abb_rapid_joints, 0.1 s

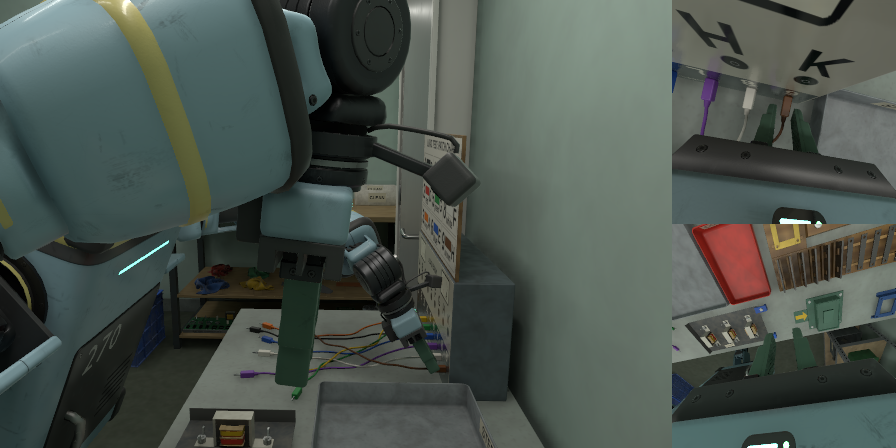R joints 150 61 -97 102 -60 115 -132, 397 -347 355, -12 1 -99, -1 -100 -1, 25. L joints 117 46 -110 104 59 -58 72, 591 235 62, 51 -1 -86, 0 -100 2, 22. Torso joints 441. Base. Camera 433 -666 508, -3 98 -19, 100 3 0
T_ROB_R: MoveAbsJ [150.4,61.0,-97.2,102.4,-60.0,115.4,-132.3], vmax, fine, tool0;
T_ROB_R: g_MoveTo 24.8;
T_ROB_L: MoveAbsJ [116.7,45.7,-110.4,104.2,58.6,-58.3,71.6], vmax, fine, tool0;
T_ROB_L: g_MoveTo 21.8;
Set_torso [441.4];
Set_base [0.0,0.0,0.0];

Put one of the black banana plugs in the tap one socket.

T_ROB_R: MoveAbsJ [150.5,61.1,-97.1,102.6,-59.9,115.5,-132.2], vmax, fine, tool0;
T_ROB_L: MoveAbsJ [117.6,46.9,-110.1,106.8,58.4,-59.7,72.4], vmax, fine, tool0;
Set_base [0.1,0.0,0.0];
